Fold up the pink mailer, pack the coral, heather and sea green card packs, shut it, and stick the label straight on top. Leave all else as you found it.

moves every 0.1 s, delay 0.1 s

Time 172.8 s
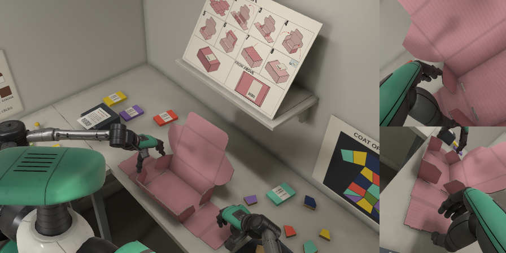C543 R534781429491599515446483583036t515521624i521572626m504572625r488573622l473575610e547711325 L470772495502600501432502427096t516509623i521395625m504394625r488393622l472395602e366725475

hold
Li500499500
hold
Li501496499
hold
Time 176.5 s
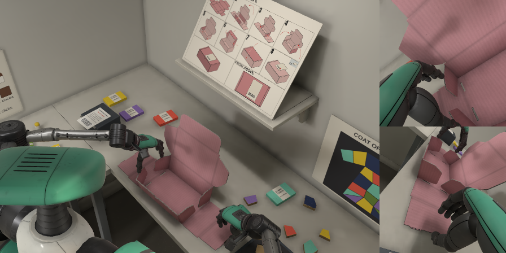C543 R534781429491599515446483583036t515521624i521572626m504572625r488573622l473575610e547711325 L470772494502600501432502427094t516508623i521405626m504394625r488393622l472395602e366725475

hold
hold
Li500499500
hold
Lt499500500
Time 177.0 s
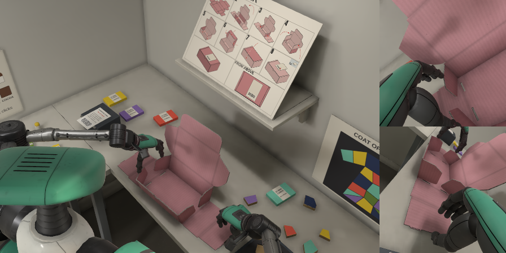C543 R534781429491599515446483583036t515521624i521572626m504572625r488573622l473575610e547711325 L470772494502600501432502427095t516508623i521402626m504394625r488393622l472395602e366725475

hold
hold
hold
Li500499500
hold
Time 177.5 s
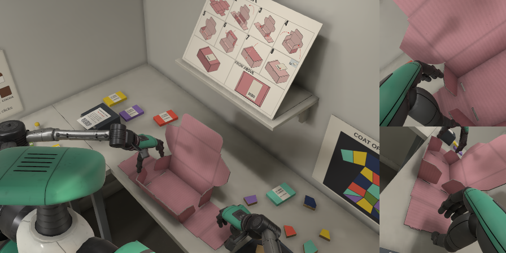C543 R534781429491599515446483583036t515521624i521572626m504572625r488573622l473575610e547711325 L470772494502600502432502427095t515508623i521402626m504394625r488393622l472395602e366725475

Lt501500500
hold
Li501500500
Li501499499
hold
hold
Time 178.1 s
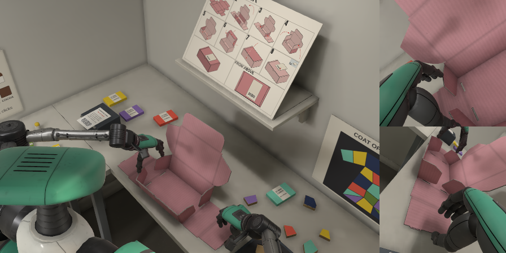C543 R534781429491599515446483583036t515521624i521572626m504572625r488573622l473575610e547711325 L470772494502600502432502427096t516508623i521400626m504394625r488393622l472395602e366725475

hold
Li500501501
Li500502501
Li500504501
hold
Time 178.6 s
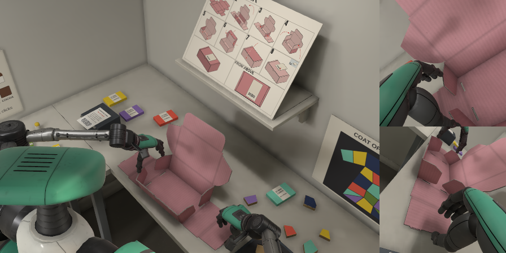C543 R534781429491599515446483583036t515521624i521572626m504572625r488573622l473575610e547711325 L470772495502600501432502427096t516508623i521399625m504394625r488393622l472395602e366725475

hold
Li500502501
Li500503501
hold
Li500502500
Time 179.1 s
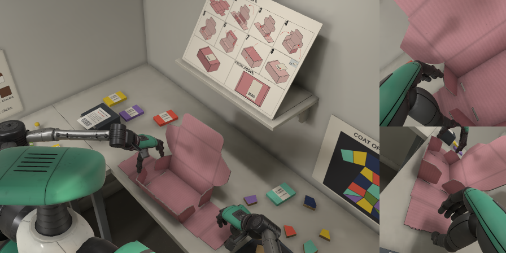C543 R534781429491599515446483583036t515521624i521572626m504572625r488573622l473575610e547711325 L470772495502600502432502427096t516508623i521402626m504394625r488393622l472395602e366725475

hold
Li501500500
hold
hold
hold
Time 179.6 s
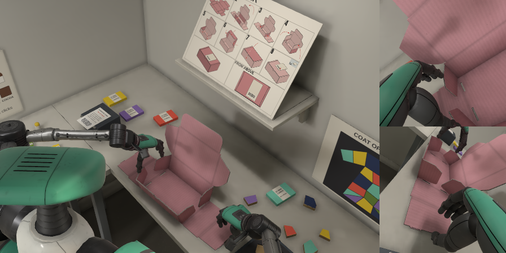C543 R534781429491599515446483583036t515521624i521572626m504572625r488573622l473575610e547711325 L470772494502600501432502427095t516508623i521403626m504394625r488393622l472395602e366725475

hold
Lt500499500
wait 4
Li499500500
hold
hold
hold
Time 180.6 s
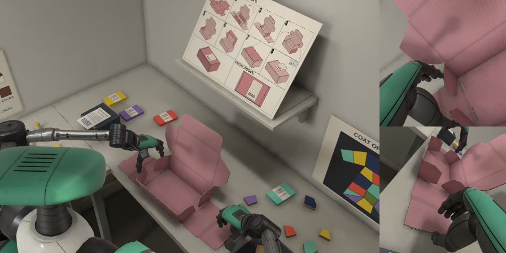C543 R534781429491599515446483583036t515521624i521572626m504572625r488573622l473575610e547711325 L470772494502600501432502427095t516508623i520402626m504394625r488393622l472395602e366725475

Li501500500
hold
hold
Lt500499500
hold
Li501501500
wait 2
Li500502501
Li500503501
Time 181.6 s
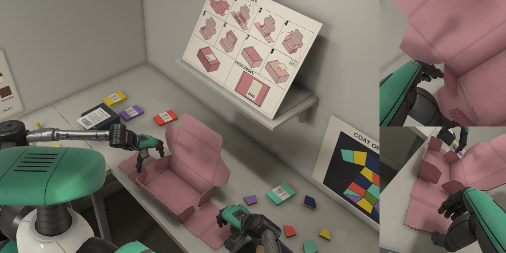C543 R534781429491599515446483583036t515521624i521572626m504572625r488573622l473575610e547711325 L470772494502600502432502427095t516508623i521402626m504394625r488393622l472395602e366725475

Li500502500
hold
hold
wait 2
Li500501501
Li500502501
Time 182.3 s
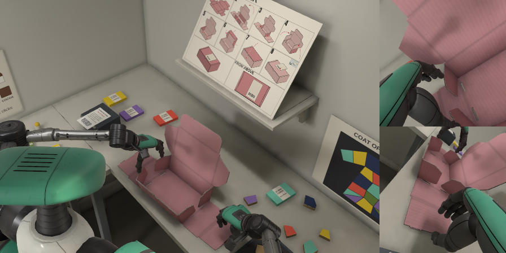C543 R534781429491599515446483583036t515521624i521572626m504572625r488573622l473575610e547711325 L470772494502600502432502427095t516508623i521404626m504394625r488393622l472395602e366725475

hold
hold
hold
Li500501500
hold
Li501500500
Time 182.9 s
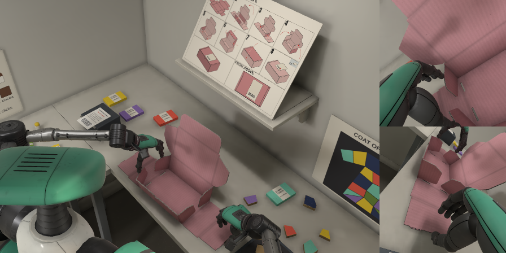C543 R534781429491599515446483583036t515521624i521572626m504572625r488573622l473575610e547711325 L470772494502600502432502427094t516508623i521404627m504394625r488393622l472395602e366725475

Li500501500
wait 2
Li500499500
Li500499500
Li501500500
Li500501500
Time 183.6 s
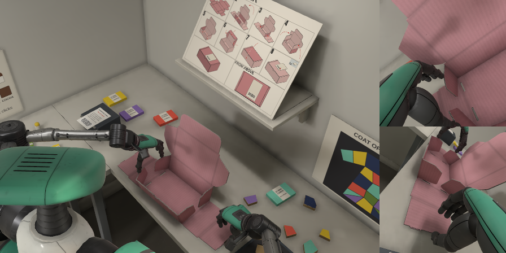C543 R534781429491599515446483583036t515521624i521572626m504572625r488573622l473575610e547711325 L470772494502600501432502427095t516508623i521403626m504394625r488393622l472395602e366725475

hold
Li500502501
Li500503501
Lt501499500i500502500
Li500501500
Li500499500
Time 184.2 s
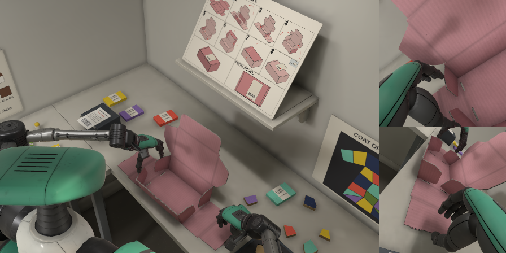C543 R534781429491599515446483583036t515521624i521572626m504572625r488573622l473575610e547711325 L470772494502600501432502427094t516508623i521405627m504394625r488393622l472395602e366725475

Li500501500
Li501500500
hold
Li500499500
Li500500501
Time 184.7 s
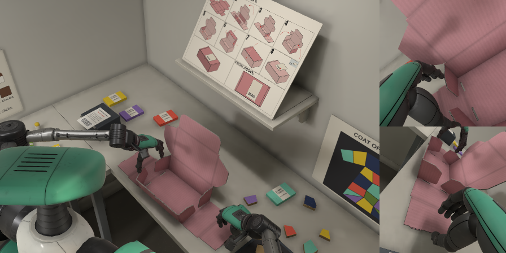C543 R534781429491599515446483583036t515521624i521572626m504572625r488573622l473575610e547711325 L470773494502600501432502427094t516508623i521404626m504394625r488393622l472395602e366725475

hold
Li500495499
Li500492497
Li500492497
hold
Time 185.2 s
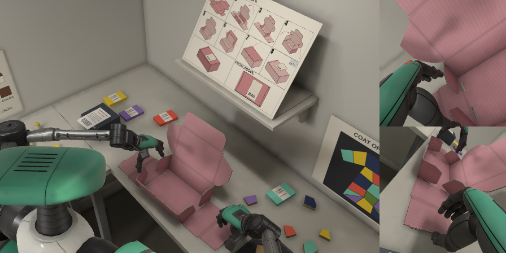C543 R534781429491599515446483583036t515521624i521572626m504572625r488573622l473575610e547711325 L470773494501600501432501427096t516508623i521399626m504394625r488393622l472395602e366725475

hold
hold
hold
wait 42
Lt500499501
hold
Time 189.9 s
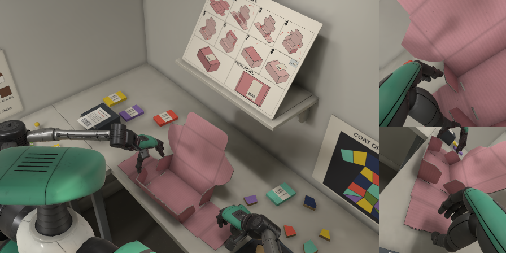C543 R534781429491599515446483583036t515521624i521572626m504572625r488573622l473575610e547711325 L470773494501600501431501427096t516508623i521398626m504394625r488393622l472395602e366725475

hold
Lt500499500
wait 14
Lt501499500
hold
hold
hold
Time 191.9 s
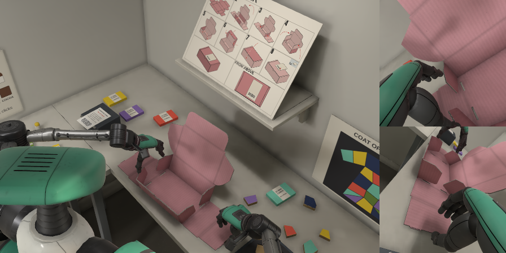C543 R534781429491599515446483583036t515521624i521572626m504572625r488573622l473575610e547711325 L470773494501600501431501427096t516508623i521398625m504394625r488393622l472395602e366725475

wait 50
Ri500501500
Rt500496501i499506501m501496497r500498499
Rt500485502i498517502m501482485r500486493l501493498
Rt500474500i496526499m502473465r501473476l504476488
Rt500473498i495525497m502479459r502472458l507464467
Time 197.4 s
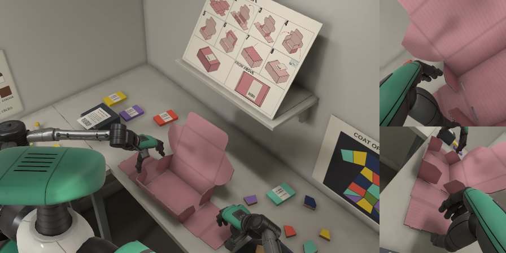C543 R534781429491599515446483583041t515516625i520580627m504564620r488568619l473573609e547711325 L470773494501600501431501427096t516508622i521396625m504394625r488393622l472395602e366725475

Rt500481497i496516496m501493471r503484457l504475459
Ri498507498m500500485r501495472l501491465
Rm500500493l500499485
Rr500500496l501500494
Rl501500497
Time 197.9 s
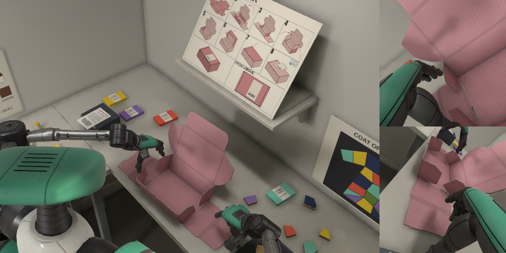C543 R534781429491599515446483583072t515488623i515606624m506545576r490540568l478539562e547711325 L470773494501600501431501427096t516508622i521396625m504394625r488393622l472395602e366725475

Rl501500498
Rl500501499
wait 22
R499500501t500504501i500496501 L495495504t499495503i500505501m500505500r500505500l500504502
R498501501t500510502i500490502 L490491508500501500500t499496502
R498502501500501500500t500511501i500488501 L481494516500502500500t499497501i500503500m500505500
R498502501t500511500i500487496 L475503521499503501500i500498499m500504500r500504500
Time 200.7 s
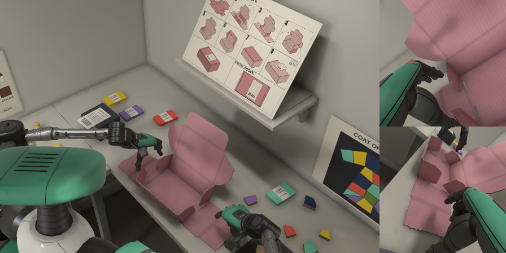C543 R533781429491599515446483583065t515492624i515600625m506544574r490540567l479539560e547711325 L468771496501600501431501427090t515505625i521403627m504397625r488397622l472398603e364724475

R498501501500502500500t500510495i500489491 L476518521499503501500i500496498l500502502
R498501501t500510489i500488484 L483530515
R498501501t501512483i501489486 L490538509t500495501i500494498m500501500
R498502501500501500500t501509487i501491492 L496538504t500501500i501493498l500498499
R498502501t501508493i501497498 L499533501t500501500i501496498l501500500
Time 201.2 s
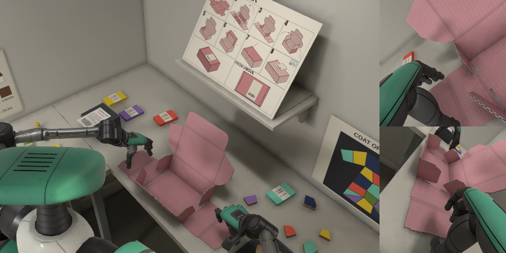C543 R532782430491599515448483584035t516512614i516578610m506544574r490540567l479539560e547711325 L459781504500600500429500430085t515504625i520405627m504401625r488401622l472401605e357725472

R498502501500501500500t500503498i500497500 L500526499i500497498
R499502501500501500500t500504499 L499515499
R499504501500501500500t500502499i500497499r500500499 Li500496498
R500507502500501500500t500507498i501493498m500500497r500500497l500500498 L498511499
R500508502t500499500i500499500m500499500r500500499l500499500 Lt501498500i501492498
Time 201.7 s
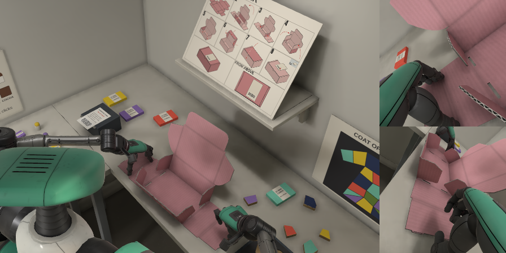C543 R532783430491598515450483585023t516520607i517572608m506544574r490540566l479539560e547711326 L459789505501600500429501430086t514504625i520405627m504402625r488401622l473401605e358728471

R500508502t501500500i499502501r500500501 Lt501492501i500496499m500501501
R500508502t500498501i499504501l500500501 Lt501485502i500499500m500503501
R501510501 Lt501485502i500504501
R501513501e501500504 Lt501488502i500503501
R501517501 Le500499500
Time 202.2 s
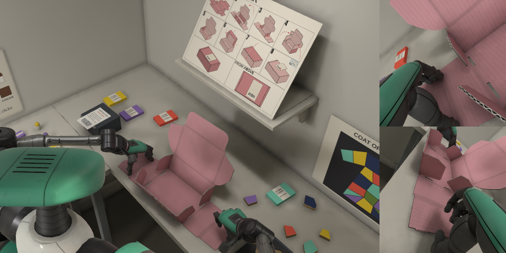C543 R531788430492598515450483585022t516521607i517572608m506543574r490540566l478539559e547713327 L459789504501600500428501430087t514503625i521402627m503402625r488401622l473401605e358728471

R501520502 Lt501487502
R500519501 Lt501483502i500504501m501505501
R500514502 Lt501481501i500505501
R500510501 Lt501479501i500505501m501506501
Lt502479501i500505501
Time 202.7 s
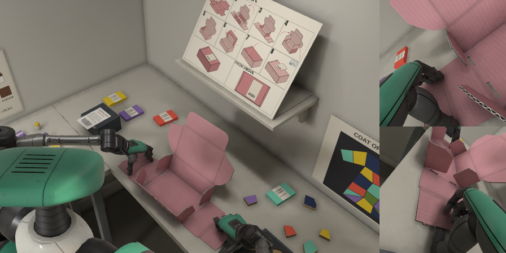C543 R532794430492598515450483585021t516522605i517573608m506543574r490540566l478539560e548714330 L459789504501600500428500430083t514501625i521404627m504402625r488401622l473401605e358727472

Rt501499502 Lt502487500i500502500m500503500
Lt501494500i500499499m500501500
Lt501499500i500497499m500499500
R499507502t500498503 Lt501503500m500498500
R498503503 Lt501505500i500497499m500497500
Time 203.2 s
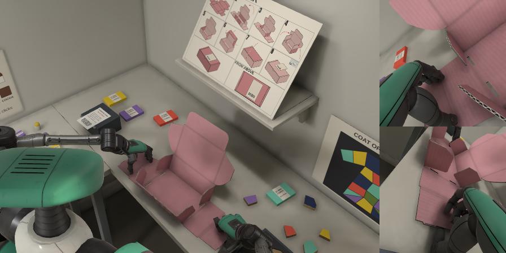C543 R532795430493599514450484585021t517522605i517573608m506543574r490540566l478539560e548714330 L459789504500600499428500430074t514495625i521406627m504406625r488401622l473401605e358727472

R495502506 Lt501505500
R493502509t500498503 Lt501506499i500497499
R490503510
R490504510 Lm500496501
R490505509 Lt501505500
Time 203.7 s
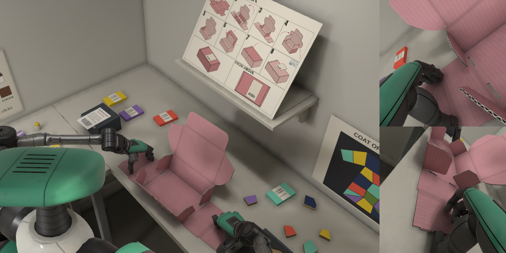C543 R530794432493599515450484585024t516519608i517573608m506543574r490540566l478539560e548713331 L459789505500600500428500430078t514497625i521402626m504406625r488401622l473401605e358727472

Rt502502500 Lt503505500
Rt502504500
Rt503506499
Rt503507499
Rt504508499
R495505505t504509499
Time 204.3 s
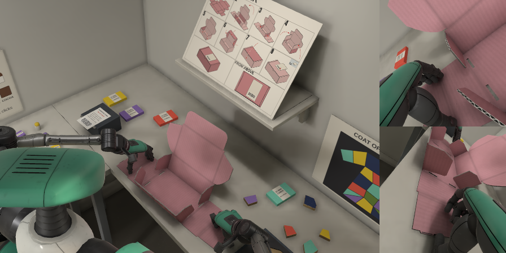C543 R529794433493599514450484585027t514516607i517573608m506543574r490540566l478539560e548713333 L459789505500600500429500430080t511499625i521401626m504405625r488401622l473401605e358727472

Rt505510498e499510499
Re498517496 Lt504505500
Rt505511498e497519493
Re496520493
R495504503e496518495
